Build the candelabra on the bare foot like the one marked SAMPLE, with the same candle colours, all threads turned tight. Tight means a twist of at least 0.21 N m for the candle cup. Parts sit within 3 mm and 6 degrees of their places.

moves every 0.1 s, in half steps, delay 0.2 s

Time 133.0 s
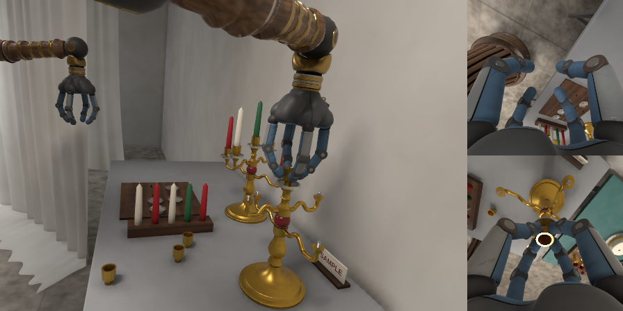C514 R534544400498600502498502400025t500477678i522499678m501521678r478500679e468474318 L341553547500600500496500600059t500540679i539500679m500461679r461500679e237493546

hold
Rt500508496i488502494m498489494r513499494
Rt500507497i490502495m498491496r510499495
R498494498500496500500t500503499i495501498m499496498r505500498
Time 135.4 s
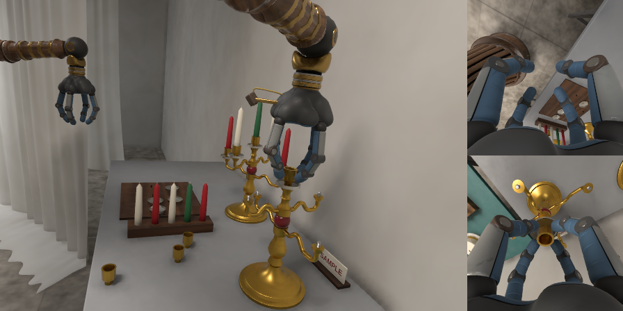C514 R534544400498600502579501562039t500471679i529500679m500529679r471500679e470465317 L341553548500600500496500600059t500540679i539500679m500461679r461500679e237493546

R498498498502410498500
R498498500502408498500e503490503
R498498500502408498500
R498496500502410500500e503492505
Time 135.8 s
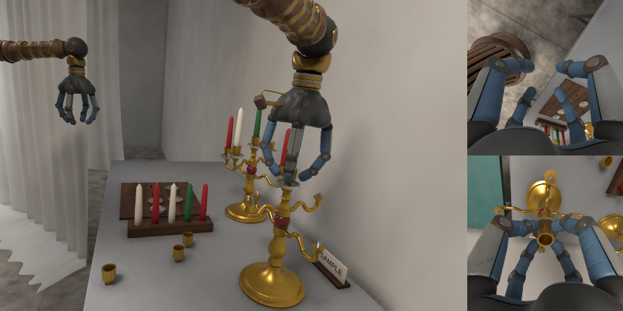C514 R534544400498600502520499598039t500471679i529500679m500529679r471500679e470463317 L341553548500600500496500600059t500540679i539500679m500461679r461500679e237494546

R496498499502410500500
R498498498502410498500e503492503
R498498498502410498500
R498496500502410498500e503490503
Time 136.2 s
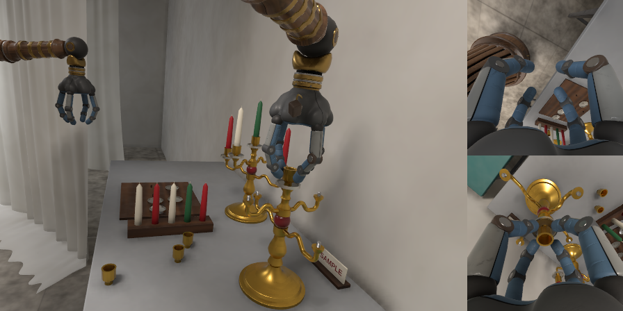C514 R534544400498600502452497587039t500471679i529500679m500529679r471500679e471461317 L341553548500600500496500600059t500540679i539500679m500461679r461500679e237493546

R498498500502410498500
R498498500502434498500
R496498499502472500500
R498498498500494500500
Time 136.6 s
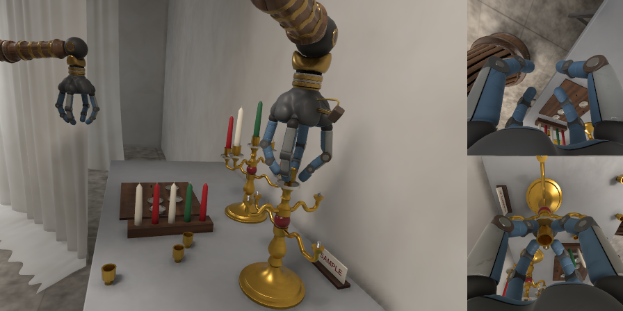C514 R534544400498600502407498536039t500471679i529500679m500529679r471500679e471459317 L341553548500600500496500600059t500540679i539500679m500461679r461500679e237494546

R498498498500500500500
Rt500501500i499500500r501500500
R498498500500502500500t500505500i494500500m500495500r505500500
R498498500500504500500t500505500
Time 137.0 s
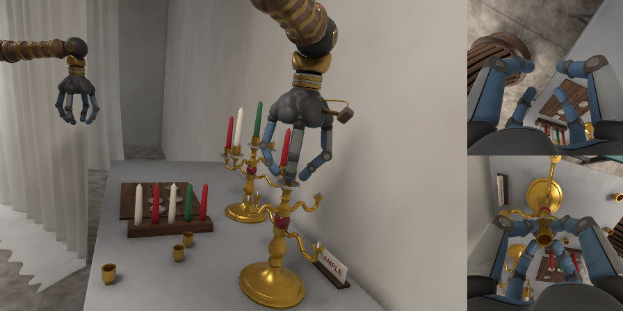C514 R534544400498600502403498523039t500471679i529500679m500529679r471500679e471459317 L341553547500600500496500600059t500540679i539500679m500461679r461500679e237494546

R498498500500508500500t500505500i494500500m500495500r506500500
R498498498500512500500t500505500i494500500m500495500r506500500
R496498499500534500500t500506500i497500500m500495500r506500500e503498505
R496498499498566500500t500500499i499500499m500498500r501500499
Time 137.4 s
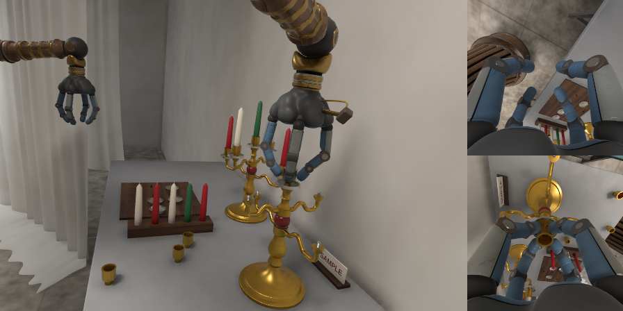C514 R534544400498600502404497526030t500476679i524500680m500525679r476500679e471460317 L341553548500600500496500600059t500540679i539500679m500461679r461500679e237494546

R496498499498586500500t500505497i491501496m500494497r508500496e504508507
R496498499498592502500t500509495i486501493m500489494r514499493e504506507
R498498498498594502500t500512494i482501491m500486492r517499491
R498498500498594500500r517499491e501506504
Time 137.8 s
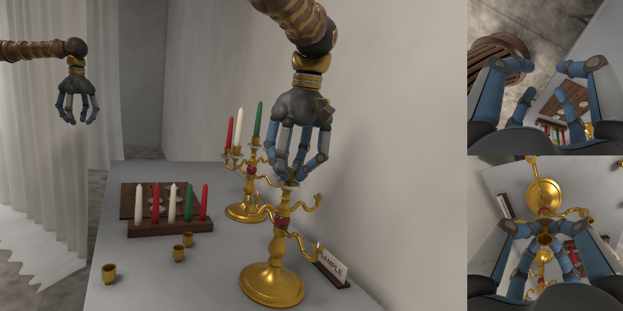C514 R534544400498600502424498566027t500477679i523499680m500523679r477500680e471460317 L341553548500600500496500600059t500540679i539500679m500461679r461500679e237494546

R496496499498594500500
R498496498498592502500e501508504
R498496498498592502500i484500491
R498496498498594502500e501506504
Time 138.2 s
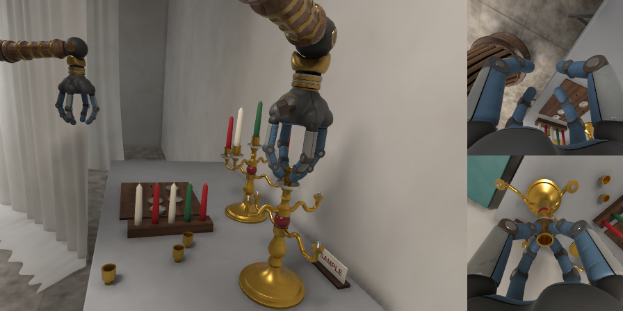C514 R534544400499600502487498599025t500478679i521500680m500522679r478500679e470462317 L341553547500600500496500600059t500540679i539500679m500461679r461500679e237494546

R498496498498594502500
R498496498498592502500
R496496499498592502500e501510506
R496496499498594502500
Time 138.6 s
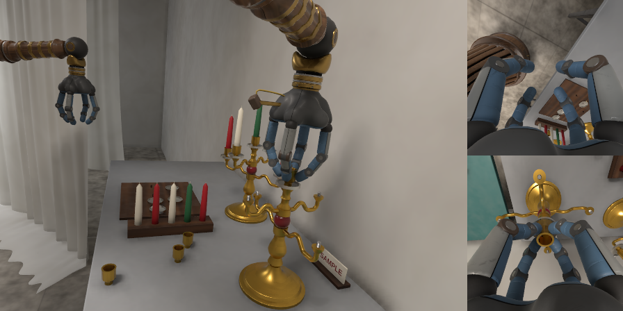C514 R534544400498600502556499583025t500478679i522500679m501522679r478501679e470464317 L341553548500600500496500600059t500540679i539500679m500461679r461500679e237494546

R496496499498594502500e501510506
R496496499498592502500
R496496499498592500500m498486493r516498492e501510506
R496496499498594500500
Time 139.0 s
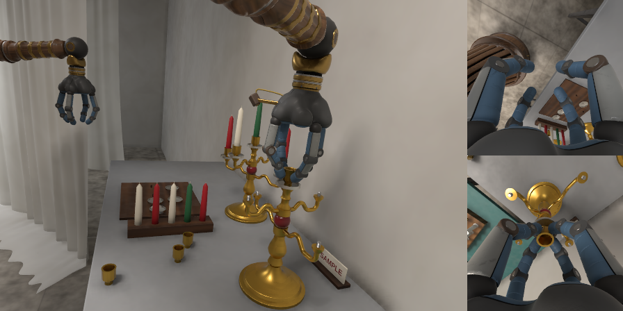C514 R534544400498600502597501525025t500478679i522500679m501522678r478501679e470466317 L341553548500600500496500600059t500540679i539500679m500461679r461500679e237493546

R496496499498594502500e502512508
R496496499498592502500
R496496499498592502500e502512508
R496496499498594502500
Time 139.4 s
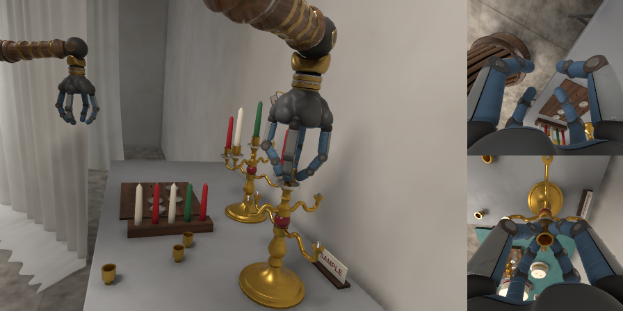C514 R534544400498600502589502455024t500478679i522500679m500522678r478500679e469469317 L341553548500600500496500600059t500540679i539500679m500461679r461500679e237493546

R496496499498594502500e502514510
R496496499498592502500
R496496499498592502500e499514506
R496496499498592500500
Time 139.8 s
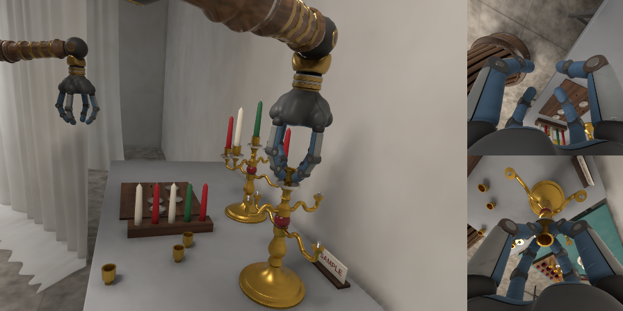C514 R534544400498600502537502407024t500478679i522500679m500522678r478500679e469472318 L341553548500600500496500600059t500540679i539500679m500461679r461500679e237494546

R496496499498582500500e499514506
R496496499500546502500
hold
R496496499500500500500
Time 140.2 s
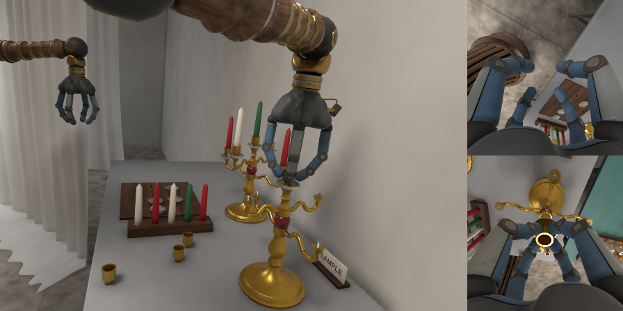C514 R534544400498600502471501404024t500478679i521500679m500522678r478500679e468475318 L341553547500600500496500600059t500540679i539500679m500461679r461500679e237494546

hold
Rt500507497i489500495m500491496r511499495
R496496501500494500500t500502499i497500499m500498499r503500499
R496496501500488500500t500499500i501500500m500501500r499500500
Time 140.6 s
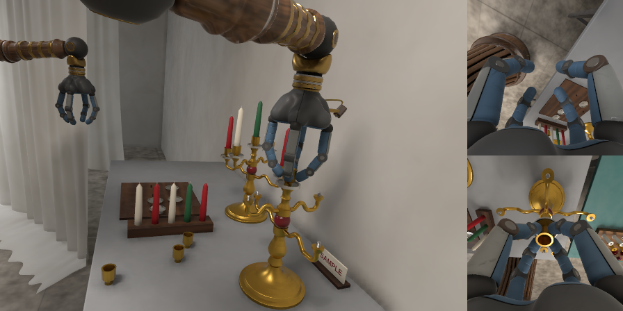C514 R534544400498600502465501406024t500478679i521500679m500522678r478500679e468476318 L341553548500600500496500600059t500540679i539500679m500461679r461500679e237494546

R496498499500480500500t500499500i501500500m500501500r499500500
R496498499502464500500t500498499i501500499m500502499r498500499
R496498501502436498500t500498499i502500499m500503499r497500499e504486501
R498498500502414498500t500495499i506499499m500506500r494500499
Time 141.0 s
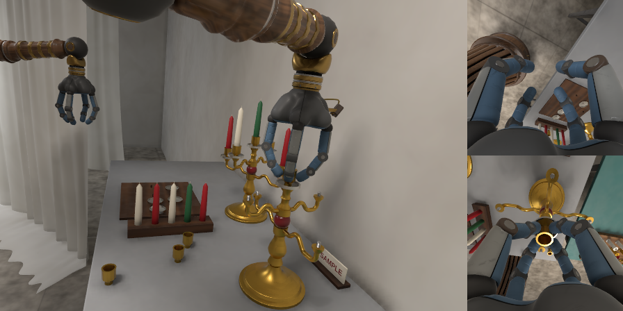C514 R534544400498600502477501403028t500475680i524500680m500523679r476499680e468475318 L341553547500600500496500600059t500540679i539500679m500461679r461500679e237494546

R498496500502406498500i506499499e507480503
R498498498502404498500i504500500
R498498498502404498500r499501500e504484501
R496498499502406500500
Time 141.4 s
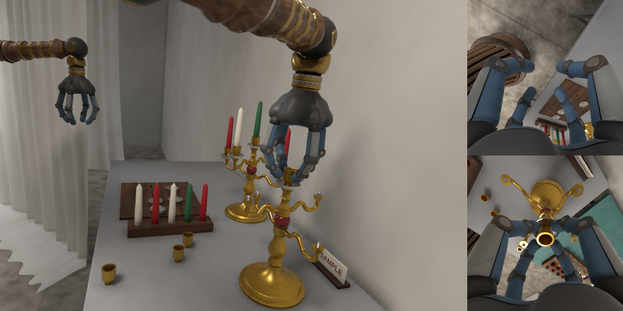C514 R534544400498600502541502409038t500471678i529500679m500528678r471499679e469472318 L341553548500600500496500600059t500540679i539500679m500461679r461500679e237494546

R498496498502406500500e508484506
R498498500502404500500i499500500
R498498500502406498500e505488505
R498498498502408498500
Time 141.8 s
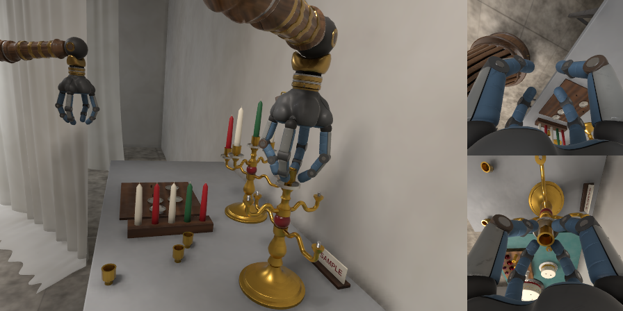C514 R534544400498600502592502460040t500470678i530500679m500529678r470500679e469469317 L341553548500600500496500600059t500540679i539500679m500461679r461500679e237494546

R498496498502410500500t500501500e505486505
R498498500502410500500
R498498500502410498500e503492503
R498498498502410498500
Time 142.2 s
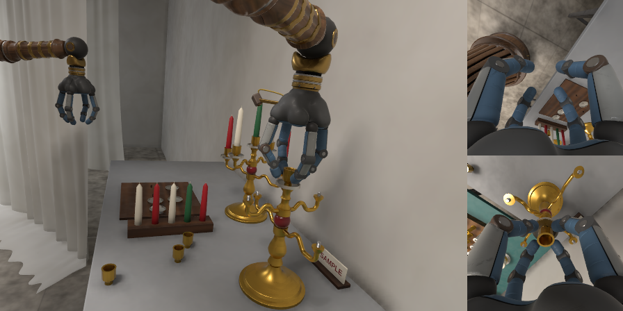C514 R534544400498600502595502530039t500471678i529500679m500529678r470500679e470466317 L341553548500600500496500600059t500540679i539500679m500461679r461500679e237494546

R498496498502408498500e505488505
R496498499502408500500
R496498501502410500500e506488507
R498498500502410498500
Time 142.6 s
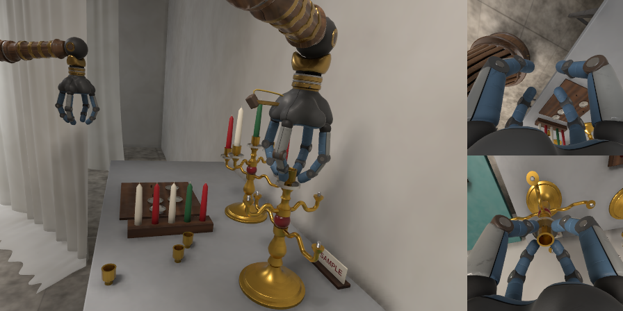C514 R534544400498600502553500585039t500471678i529500679m500529678r470500679e470464317 L341553548500600500496500600059t500540679i539500679m500461679r461500679e237494546

R500496498502410498500
R498498498502410498500e503492503
R498498500503410497500
R496498499502410500500e503490503
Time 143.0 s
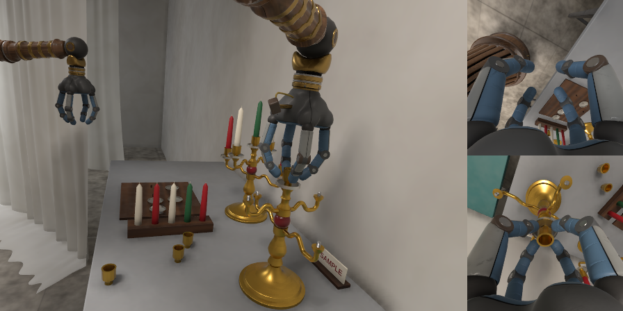C514 R534544400498600502486498599039t500471678i529500679m500529678r470500679e471462317 L341553548500600500496500600059t500540679i539500679m500461679r461500679e237494546

R496498499502410498500
R498496500502408498500
R498498500502408498500e503494505
R498498500502422498500
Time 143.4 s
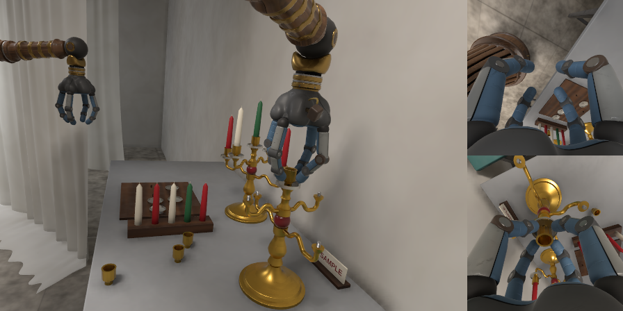C514 R533544400498600502425497566039t500471678i529500679m500529678r470500679e471460317 L341553548500600500496500600059t500540679i539500679m500461679r461500679e237494546

R498496498502456500500
R498498498
hold
hold
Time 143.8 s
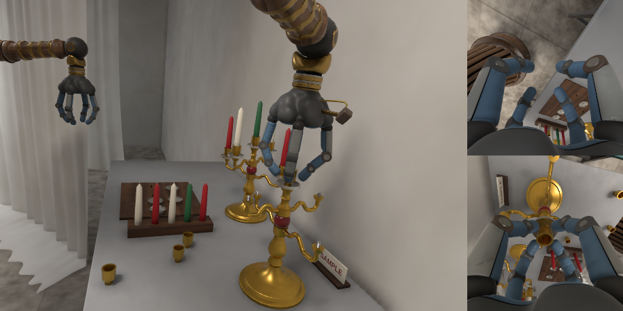C514 R534544400498600502403497525039t500471678i529500679m500529678r470500679e471459317 L341553548500600500496500600059t500540679i539500679m500461679r461500679e237493546

R496498501500504498500t500503500i496500500m500497500r503500500
R496498499500506498500t500504500i495500500m500496500r505500500
R498498498500508500500t500504500i495500500m500496500
R498498498500516500500t500504500i495500500m500496500r505500500
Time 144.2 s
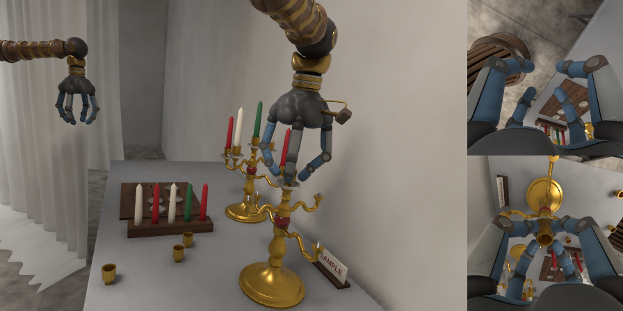C514 R534544400498600502404498527036t500473678i527500679m500528679r472500679e471459317 L341553548500600500496500600059t500540679i539500679m500461679r461500679e237493546

R498498500498548500500t500504500i495500500m500496500r505500500e504500507
R498498500498578502500t500499500i495500500m500496500r505500500
R496498499498590502500i499500499m500498500r500499499e504506507
R496498499498594502500t500504498i493501496m500495497r506499497
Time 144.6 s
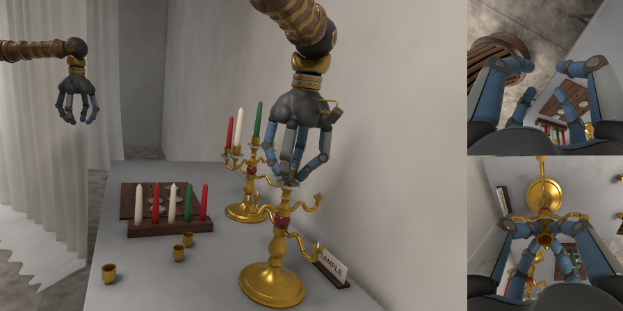C514 R534544400498600502415498552028t500476679i523500680m500524679r476501680e471460317 L341553547500600500496500600059t500540679i539500679m500461679r461500679e237493546

R498498498498594500500t500509497i488501494m500490495r512499494e504506507
R500498498498592500500t500512495i484501491m500486492r517499491
R498498498498592502500t500510495i484500492e504504507
R498498498498594502500m499486493r516498492
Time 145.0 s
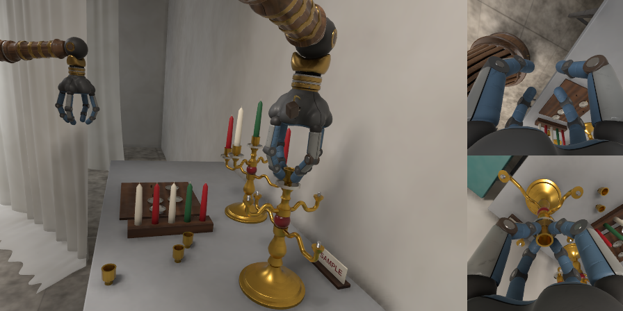C514 R533544400498600502470498595026t500477679i522500679m500522678r477502679e471461317 L341553548500600500496500600059t500540679i539500679m500461679r461500679e237493546

R498496498498594502500
R498496498498592502500e501512506
R498496498498592500500
R498496498498594500500e501506504
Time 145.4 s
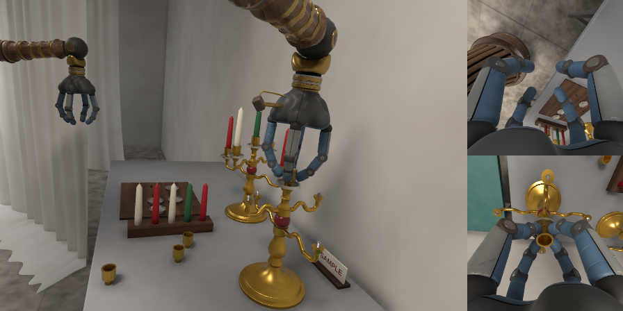C514 R533544400498600502541499591025t500478678i521500679m501522678r477502679e470463317 L341553548500600500496500600059t500540679i539500679m500461679r461500679e237494546

R498496498498594502500
R498498498498592502500e504508509
R497498497498592502500
R497496497498594502500e501510506
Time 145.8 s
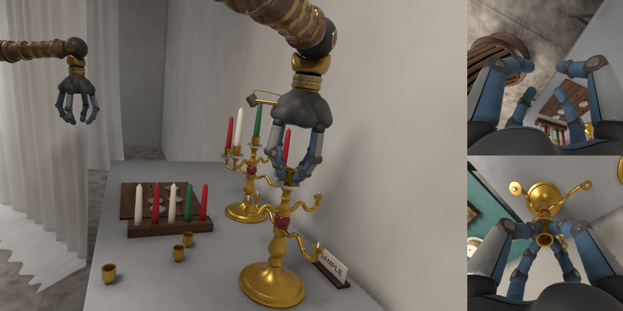C514 R534544400498600502591501542025t500478678i521500679m501522678r477502679e470465317 L341553548500600500496500600059t500540679i539500679m500461679r461500679e237493546

R495496497498594502500
R495498497498592500500i485501492m497487493r515497492e501512506
R495498497498592502500
R495496497498594502500e502512508
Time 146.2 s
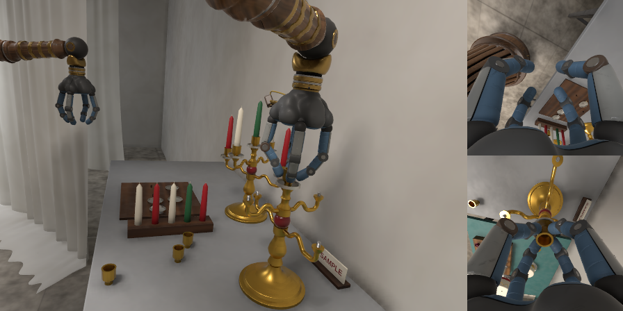C514 R534544400498600502596502471025t500477678i522500679m501522678r477502679e470468317 L341553548500600500496500600059t500540679i539500679m500461679r461500679e237493546

R496496499498594502500
R496498499498592502500e502514510
R494496499498592502500
R494496499498592502500e502514510
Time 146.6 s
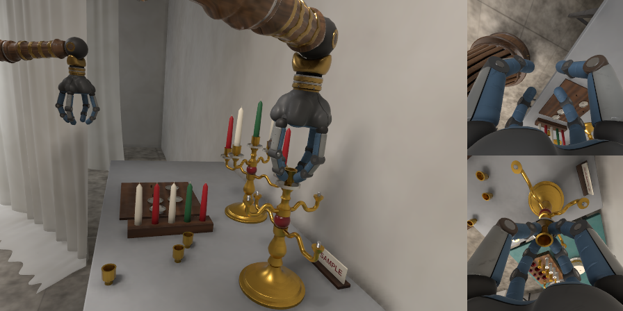C514 R534544400498600502553503415025t500477679i521500679m500522678r477501679e469471317 L341553548500600500496500600059t500540679i539500679m500461679r461500679e237493546

R494496499498594502500t500510495m498488494
R494496499498594502500e500516508
R494496499498568502500
R494496501498528500500
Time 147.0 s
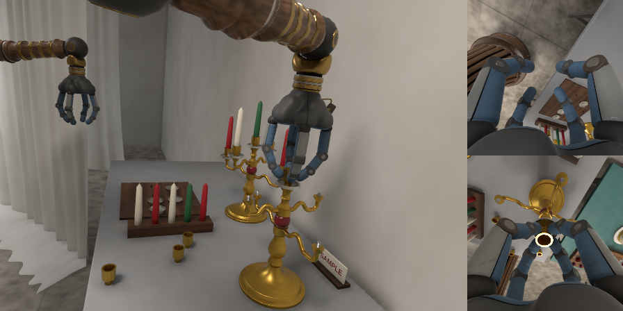C514 R534544400498600502483502401025t500477679i521500679m500522678r477501679e468474318 L341553547500600500496500600059t500540679i539500679m500461679r461500679e237494546

hold
hold
R494496501500496500500t500508496i489500495m499492496r511499495
R494496501500490500500t500502499i497500499m500498499r503500499
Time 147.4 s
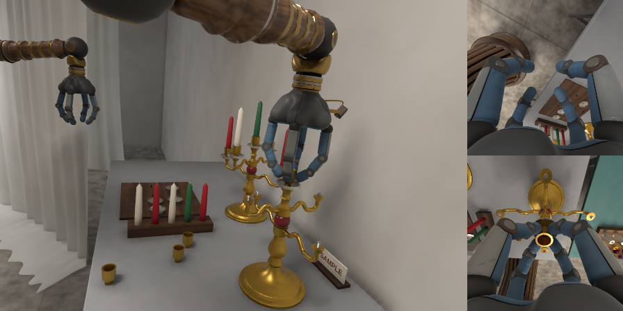C514 R534544400498600502462501407025t500477679i521500679m500522678r477501679e468476318 L341553547500600500496500600059t500540679i539500679m500461679r461500679e237493546

R494496501502480502500t500499500i501500500m500501500r499500500
R494498501502468502500t500499500i501500500m500501500r499500500
R496498501502440500500t500498500i501500500m500502500r498500500e504486501
R498498500502416498500t500498500i501500499m500502500r497500500
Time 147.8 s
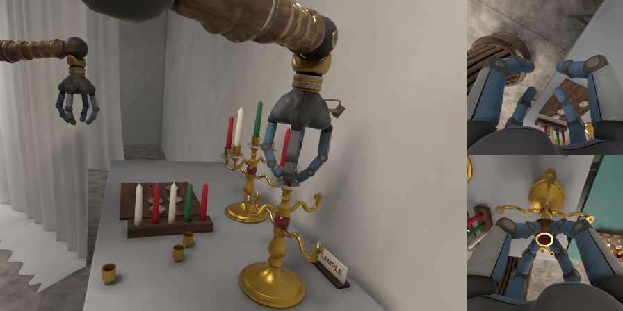C514 R534544400498600502472501404028t500476679i523500680m500523678r476501679e468476318 L341553547500600500496500600059t500540679i539500679m500461679r461500679e237493546

R498498500502406498500t500496500i505499499m500504500r495500500e507480503
R496498499502404498500i506499499m500504500
R498496498502406498500
R498498498502408500500i502500500m500502501e505486503
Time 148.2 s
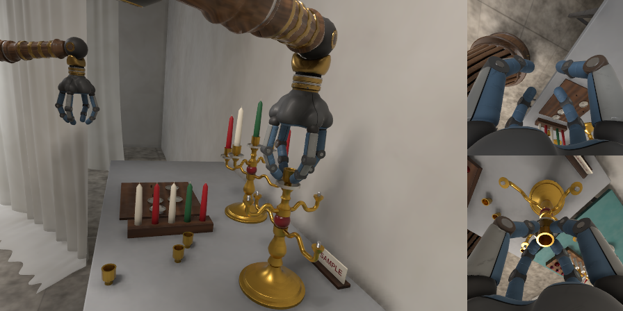C514 R534544400498600502535502406034t500472679i527500679m500526678r472501679e469472318 L341553548500600500496500600059t500540679i539500679m500461679r461500679e237494546

R498498498502408500500r500499500
R498496500502410498500e505484503
R498498500502410498500
R498498498502408500500e505488505
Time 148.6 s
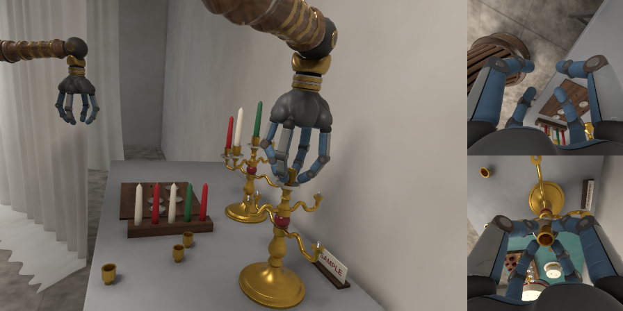C514 R533544400498600502588503453038t500471679i530500679m500529679r471500679e469469317 L341553548500600500496500600059t500540679i539500679m500461679r461500679e237494546

R496498499502408500500
R498496500502410498500e505488505
R498498500502410498500
R498498500502410498500e506490507
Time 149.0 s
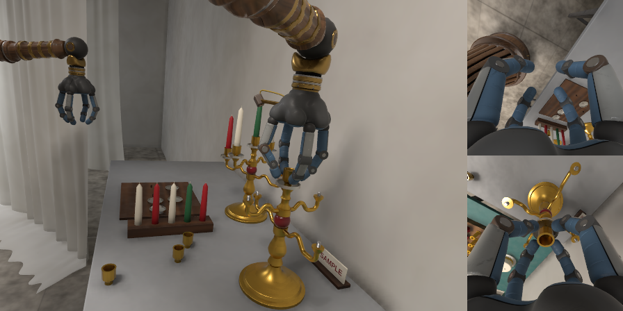C514 R533544400498600502598502521038t500471679i530500679m500529679r471500679e470466317 L341553548500600500496500600059t500540679i539500679m500461679r461500679e237494546

R498498498502410500500
R498496498502408500500e506488507
R498498498502408498500
R498498500502410498500e503490503
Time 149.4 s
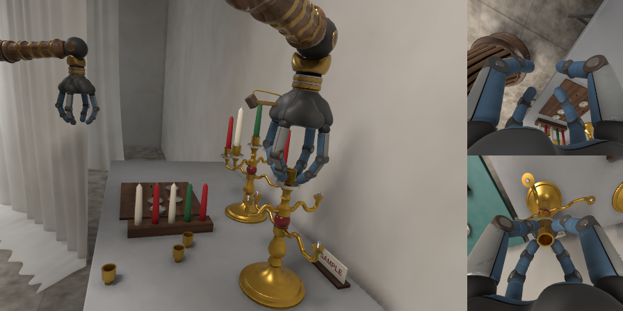C514 R534544400498600502561500579038t500471679i530500679m500529679r471500679e470464317 L341553548500600500496500600059t500540679i539500679m500461679r461500679e237494546

R496498501502410498500
R498496498502410498500e503494503
R498498498502410500500
R498498498502408500500e503494505
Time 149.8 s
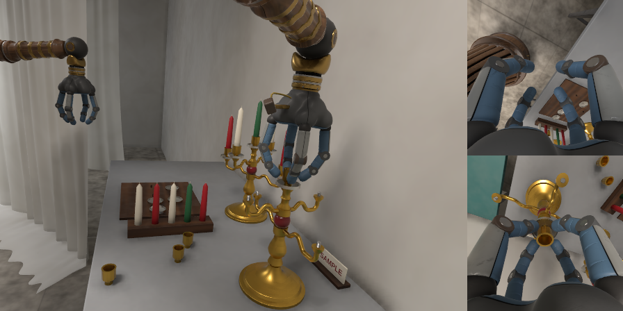C514 R534544400498600502495498600038t500471679i530500679m500529679r471500679e471462317 L341553548500600500496500600059t500540679i539500679m500461679r461500679e237493546

R496498501502408498500
R498498500502410498500e503488503
R498498500502410498500
R498496498502408498500
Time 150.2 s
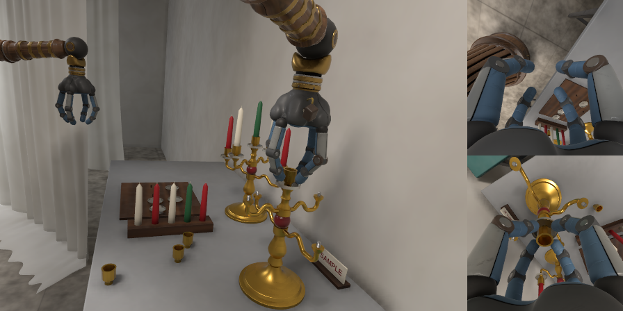C514 R533544400498600502431497572038t500471679i530500679m500529679r471500679e471461317 L341553547500600500496500600059t500540679i539500679m500461679r461500679e237493546

R496498499502408498500e503492503
R498498498503410497500
R498498498502434500500
R498498500500472500500
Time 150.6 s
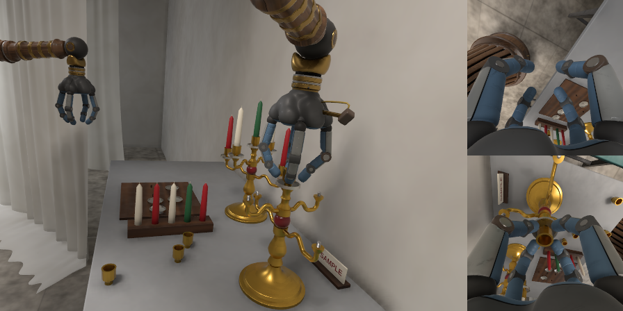C514 R534544400498600502401498510038t500471679i530500679m500529679r471500679e471459317 L341553548500600500496500600059t500540679i539500679m500461679r461500679e237494546

hold
hold
Rt500501500m500499500r501500500
R496496499500502500500t500505500i496500500m500495500r506500500
R496496499500506500500m500495500
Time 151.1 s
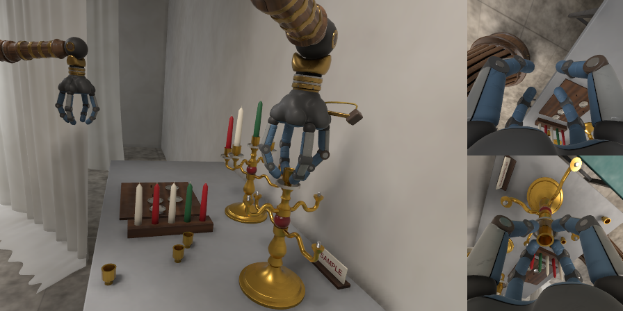C514 R534544400498600502401498489038t500471679i530500679m500529679r471500679e471459317 L341553548500600500496500600059t500540679i539500679m500461679r461500679e237494546

R498498498500510500500t500505500i496500500m500494500r506500500
R498500498500516500500t500501500i495500501m500494500r506500500
R498498498500546500500i495500500m500494499r502500499e503500505
R498498498498578500500i495500500m500499499r501500499
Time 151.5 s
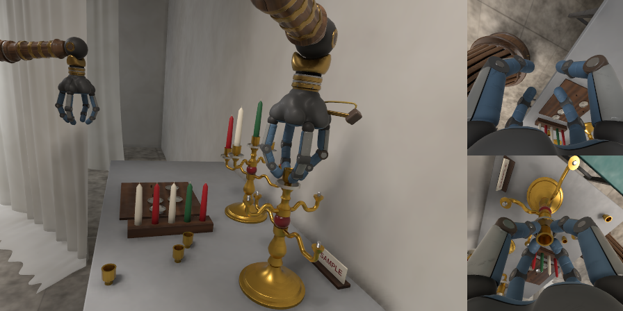C514 R534544400498600502400498493029t500475679i526500679m500524679r476500680e471459317 L341553548500600500496500600059t500540679i539500679m500461679r461500679e237494546

R498498498498590502500t500502499i497501499m500496498r505500498e504504507
R498498500498592502500t500508496i489501494m499488494r514500494
R498498500498592500500t500514493i482501489m499480489r522499489
R498498498498592500500t500516492i478501487m499476487r525499486e501508504
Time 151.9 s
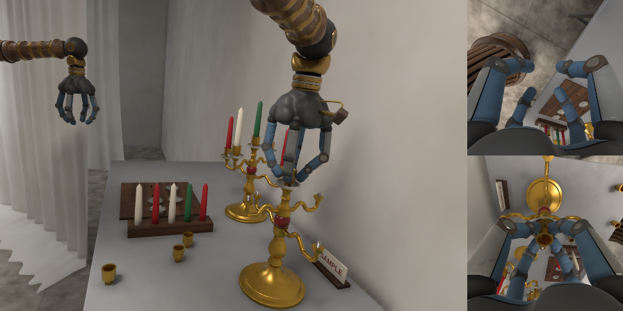C514 R533544400498600502409497542028t500475679i523499680m501522679r476500680e471459317 L341553548500600500496500600059t500540679i539500679m500461679r461500679e237494546

R498496498498592502500
R498496498498592502500e504504507
R498496498498592502500m499477487
R498496498498592502500e504504507
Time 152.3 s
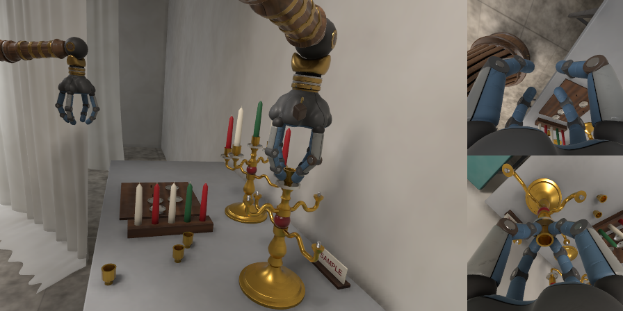C514 R534544400498600502459497591024t500478678i522500678m501521679r478501679e471461317 L341553548500600500496500600059t500540679i539500679m500461679r461500679e237493546

R498496498498592502500
R496496499497590503500
R496496499497590503500e501508506
R496496499498592502500
